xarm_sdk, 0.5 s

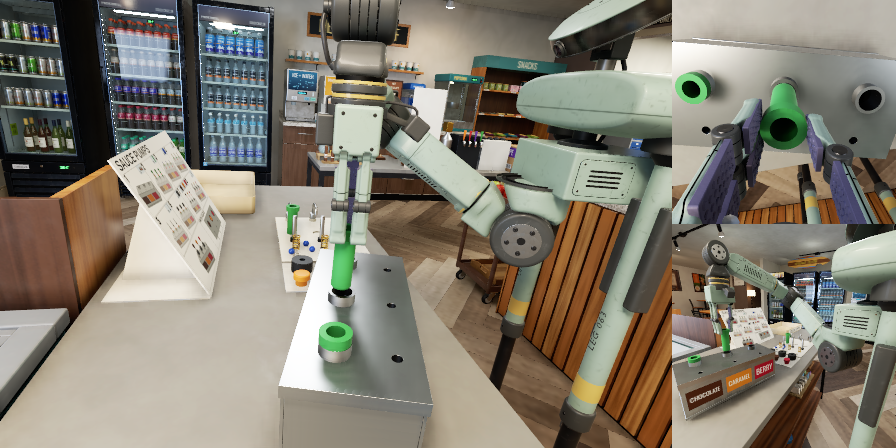R 582 236 238, -1 0 -100, 0 -100 0, 35. Base. Camera 607 688 397, -2 -94 -34, -100 -1 8
arm.set_servo_cartesian([581.7, 236.4, 238.1, -179.7, 0.6, -0.1])
arm.set_gripper_position(245)
base.move(0.0, 0.0, 0.0)

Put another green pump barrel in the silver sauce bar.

arm.set_servo_cartesian([580.5, 236.3, 222.2, -179.9, 1.5, -0.1])
arm.set_gripper_position(0)
base.move(-0.2, -0.3, 0.0)
